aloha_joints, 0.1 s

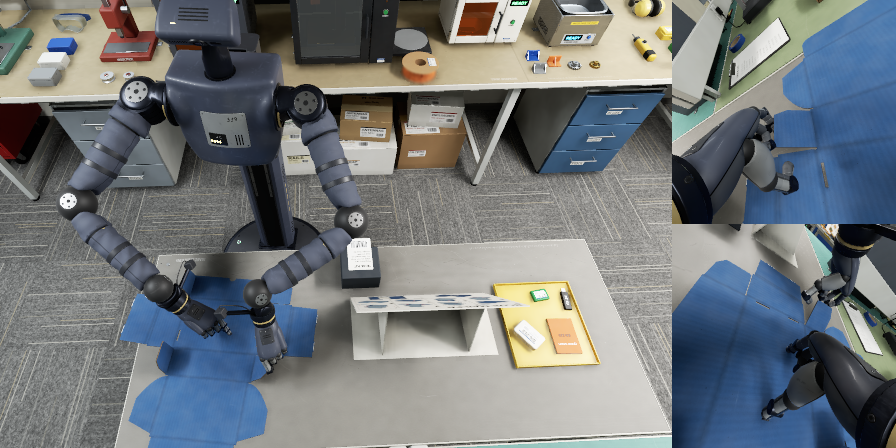R joints 67 29 -99 80 87 -32 -23, 537 -34 14, 1 0 -100, 34 94 1, 67, tips 15 -10 124, 14 100 125, 6 44 71, -10 40 63, -21 39 57. L joints 55 27 -74 81 27 -74 76, 616 147 37, -6 -2 -100, -95 -31 6, 30, tips 16 -16 107, 16 -78 108, 6 -44 75, -10 -40 66, -21 -39 59. Torso joints 749. Base. Camera 934 360 1186, -56 -4 -83, -7 100 0
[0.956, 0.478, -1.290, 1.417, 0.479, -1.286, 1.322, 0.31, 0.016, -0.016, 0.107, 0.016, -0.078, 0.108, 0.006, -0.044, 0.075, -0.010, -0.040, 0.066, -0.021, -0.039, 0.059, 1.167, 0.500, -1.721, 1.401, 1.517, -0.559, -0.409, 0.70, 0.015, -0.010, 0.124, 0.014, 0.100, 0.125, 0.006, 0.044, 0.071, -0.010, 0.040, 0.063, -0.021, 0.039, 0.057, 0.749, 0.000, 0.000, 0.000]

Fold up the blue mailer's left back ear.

[0.987, 0.443, -1.296, 1.430, 0.514, -1.266, 1.217, 0.31, 0.015, -0.016, 0.107, 0.016, -0.078, 0.108, 0.006, -0.044, 0.075, -0.010, -0.040, 0.066, -0.021, -0.039, 0.059, 1.147, 0.494, -1.720, 1.375, 1.537, -0.556, -0.444, 0.54, 0.015, 0.002, 0.127, 0.015, 0.095, 0.127, 0.006, 0.044, 0.068, -0.010, 0.040, 0.060, -0.021, 0.039, 0.055, 0.749, 0.000, 0.000, 0.000]
